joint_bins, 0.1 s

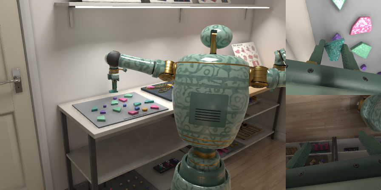R joints 73 84 -43 123 -133 133 109, 399 -401 152, 0 0 -100, -87 49 0, 110. L joints 63 110 -65 92 130 -91 -46, 313 651 81, -1 0 -100, -84 -54 0, 38. Torso joints 212. Base. Camera -1323 6 638, 91 24 -32, 26 -97 0

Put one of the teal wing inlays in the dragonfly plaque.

128 128 128 128 128 128 128 255 128 120 135 134 125 121 118 81 128 128 128 128
